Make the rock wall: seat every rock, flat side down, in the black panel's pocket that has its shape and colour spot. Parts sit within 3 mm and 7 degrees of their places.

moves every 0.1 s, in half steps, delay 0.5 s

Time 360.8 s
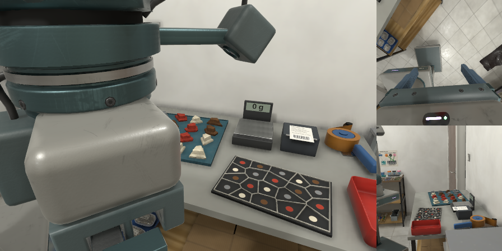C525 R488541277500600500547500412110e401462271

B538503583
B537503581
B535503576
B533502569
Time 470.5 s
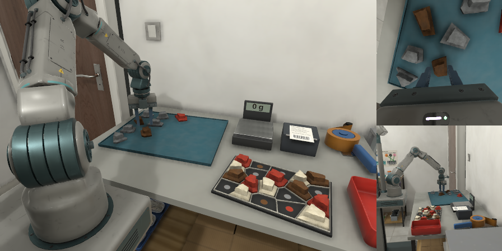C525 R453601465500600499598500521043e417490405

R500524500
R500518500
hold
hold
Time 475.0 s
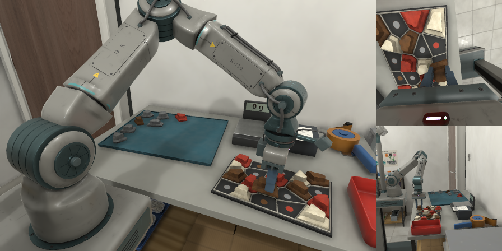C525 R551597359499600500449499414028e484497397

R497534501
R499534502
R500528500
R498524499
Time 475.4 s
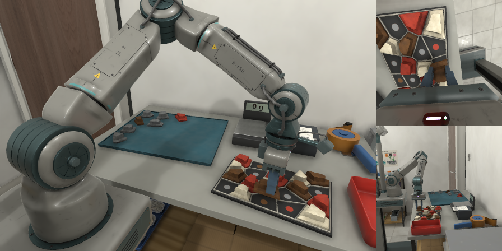C525 R552598359500600500448499414028e484498397

R498516499
R500508500
R500502500
hold
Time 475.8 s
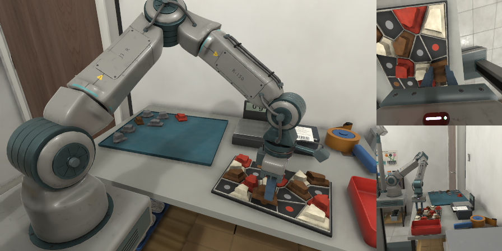C525 R552604359500600499448499414028e486500398

hold
R500500500500500500513
Re500506504
hold
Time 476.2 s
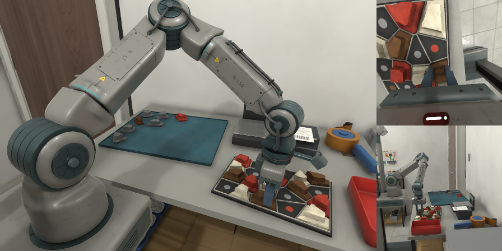C525 R551608359500600499448499414028e488502398

hold
R500494500
R500482500
R496468505
R491458511500498500500
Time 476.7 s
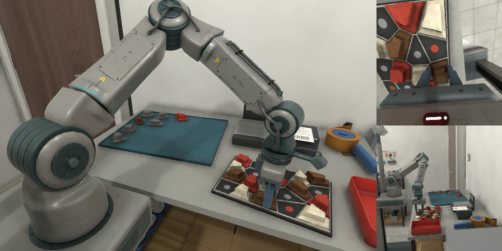C525 R552608359500600499448499414041e488502398

R477458531500496500500
R459462558500494500500e434472521
R438470584500492500500e414474531
R426476603500492500500e399476534
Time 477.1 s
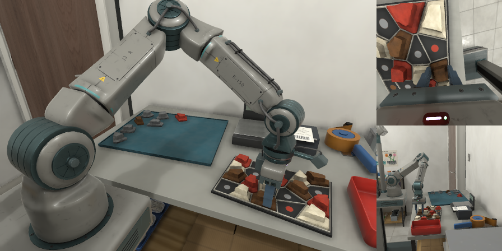C525 R552606359500600499448499414041e486500398

R420482611499490502500e395478530
R418486614499490502500e395484523
R416490614500490500500e397490520
R415492615502490501500e400494517
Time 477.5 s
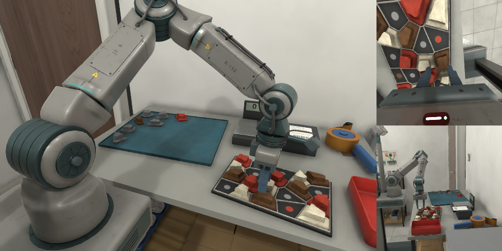C525 R547598365500600500450500413041e478496400

R415494615502488501500e407498513
R418494614499488502500e413504509
R416496614499490502500e418508507
R415498615500490500500e424512508
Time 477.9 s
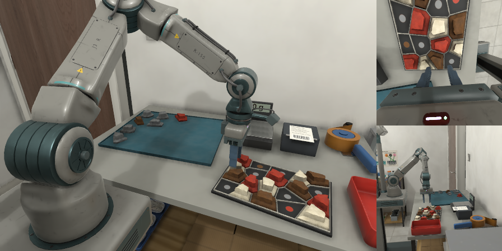C525 R531594387500600499456499410041e457491406

R416500614502490501500e429516507
R416502614502488501500e437522509
R416504614501488503500e444526508
R416504614500488500500e449528510
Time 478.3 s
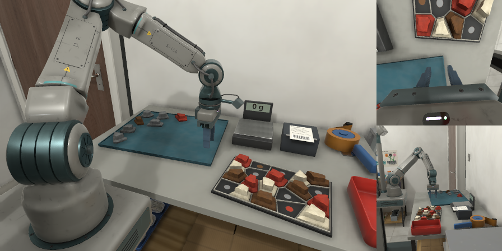C525 R514593411500600499464499407041e437491409

R416506614500490500500e455532513
R416508614502490501500e462536516
R416512614502490501500e469542519
R417514612502490501500e477546522
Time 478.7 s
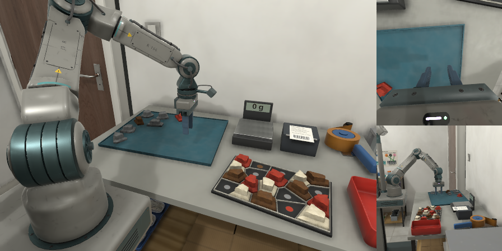C525 R497593435500600499471499404041e422495410

R422518605500490500500e485550524
R430524593500490500500e491550525
R448526573502492501500e496544523
R469526545
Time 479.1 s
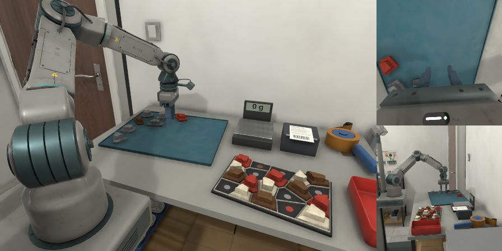C525 R480594458500600499478499402041e412502413

R488520521
hold
R500502500
hold
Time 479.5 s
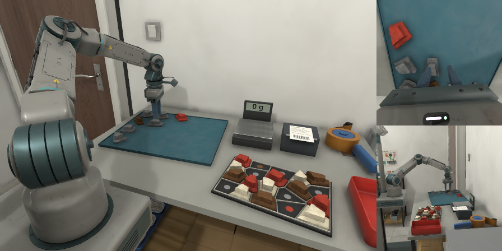C525 R462598482500600499486499401041e408514419

hold
R503508499500500500509
R503518497
R503526497
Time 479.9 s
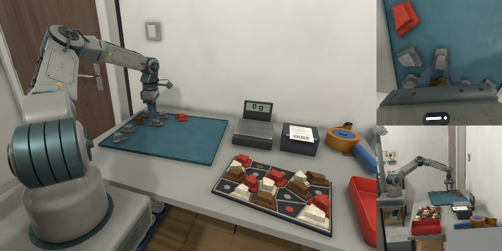C525 R459601487500600499487499401041e408516420

R503528499
R500522500
R500516500
R500508500
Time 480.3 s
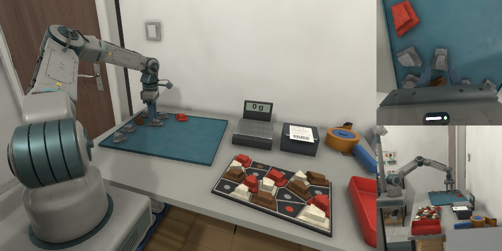C525 R459602486500600500487500401050e408516420

hold
hold
hold
R500500500500500500460
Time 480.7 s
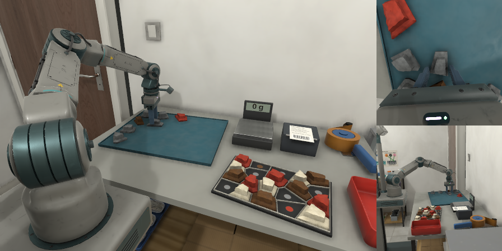C525 R460607486500600499487499401050e408519421

R500500500500500500460
R498502499500500500467
hold
hold
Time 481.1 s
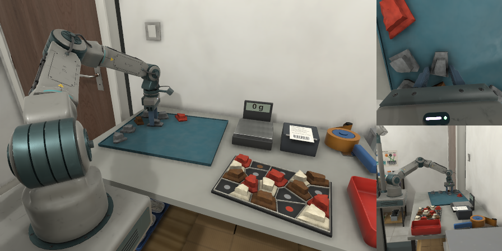C525 R460608486500600500487500401050e408519421

hold
R500490500
R503478499
R516466488500490500500
R532462473500478500500
R559464452500462500500e522458486
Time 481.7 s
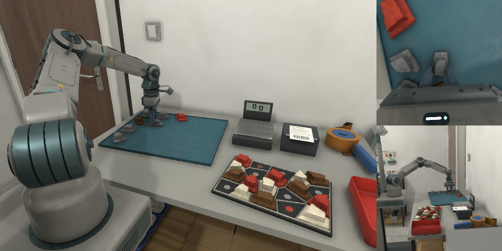C525 R460608486500600500487500401032e408519421

R577468436500450500500e533452484
R593472424500440500500e548446482
R598474419500434500500e558444482
R601480416498432499500e565448481
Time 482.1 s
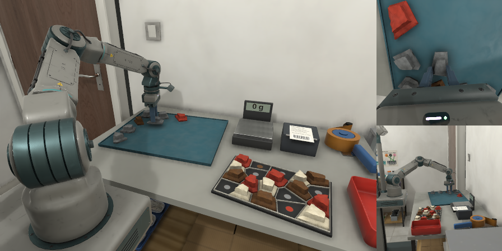C525 R462603485500600500491500400032e409516420

R601482416498432499500e568454480
R599486415500432500500e572458477
R599486415500432500500e575462474
R601488416500432500500e579466474
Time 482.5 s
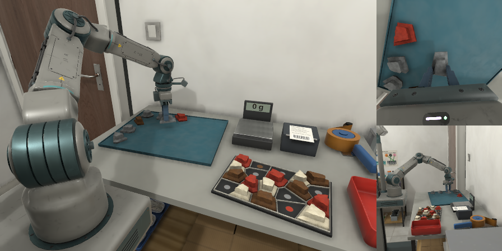C525 R478597471500600500528500404032e416506417

R601488416498432499500e580472472
R601492416500432500500e581474471
R600492413500432500500e582480469
R602494414500432500500e584484465
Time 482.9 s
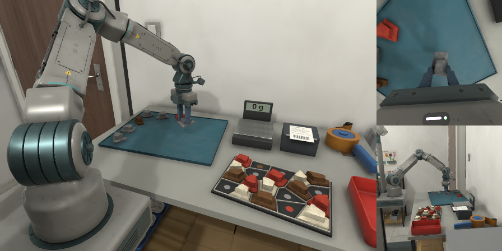C525 R498594453500600500570500428032e430496413

R599496415500432500500e584490463
R601496416501432498500e583494461
R602498414501432498500e583498461
R600500413500432500500e584504459
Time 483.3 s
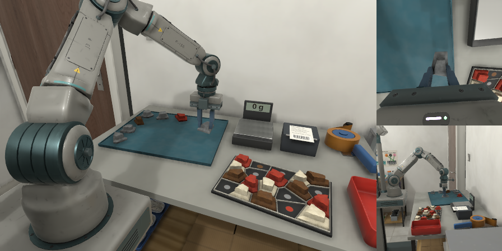C525 R519592436499600499595500469032e447490407

R600504413500432500500e585510457
R601508416501432498500e584516454
R599510417501432498500e583522452
R589514424500438500500e576526453
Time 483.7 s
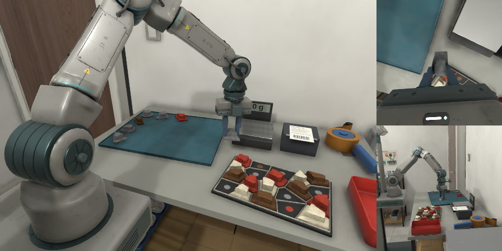C525 R539592418500600499598500517032e464488399

R576518433500448500500e566528460
R553522456501464498500
R531522475501480498500
R511514490501490498500
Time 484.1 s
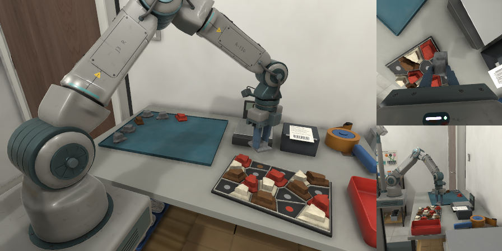C525 R560593401500600499579501561032e482490391

R503504497
R499500502500500500500
R499498502
R499502502
